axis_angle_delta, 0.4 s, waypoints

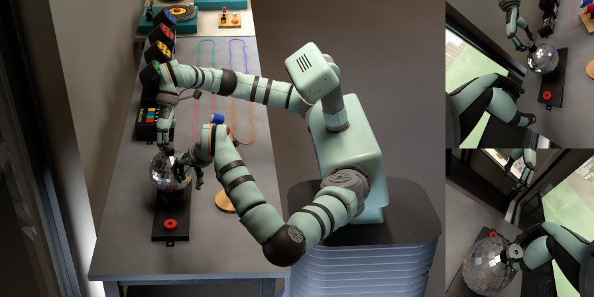R 580 -12 237, -2 -2 -100, 34 94 -2, 24, tips 12 19 104, 20 56 105, 6 57 105. L 510 186 253, 0 0 -100, -78 62 0, 44, tips 13 -11 104, 20 -67 106, 5 -68 105. Base. Camera 429 1316 1149, 0 -82 -57, -100 2 -1

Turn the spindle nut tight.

right position: -0.1 0.0 0.0; rotation: -0.01 -0.01 -1.00 54.6; gripper: 0.7; thumb: 0.3 2.8 -1.0; index: -0.3 -1.7 -0.5; middle: -0.1 -1.5 -0.6
left position: 0.0 0.0 0.0; thumb: 0.0 0.0 0.0; index: 0.0 0.0 0.0; middle: 0.0 0.0 0.0
base: 0.0 0.0 0.0
